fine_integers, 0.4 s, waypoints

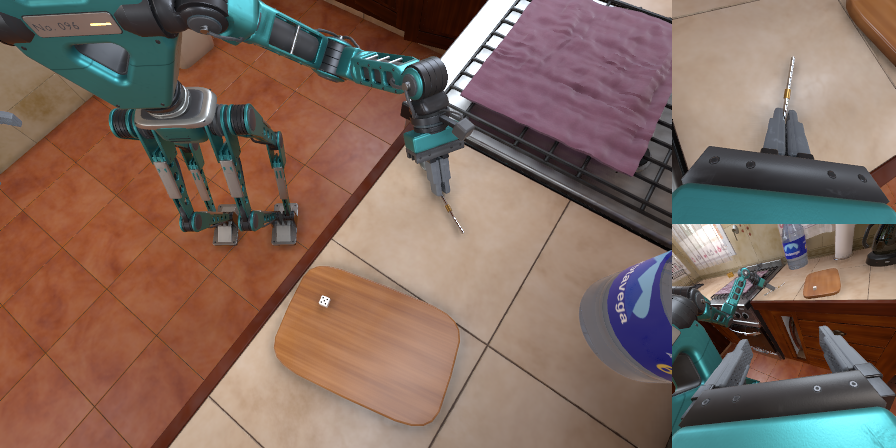R 337 -64 233, 5 94 -34, 99 -10 -13, 94. L 303 650 18, 60 22 -77, 35 -94 0, 7. Camera 646 489 667, -38 -7 -92, -1 100 -7
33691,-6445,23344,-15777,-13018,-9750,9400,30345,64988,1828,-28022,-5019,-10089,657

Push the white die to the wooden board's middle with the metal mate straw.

33690,-6447,23343,-15778,-13019,-9750,9400,30452,64796,3132,-28023,-5027,-10092,12
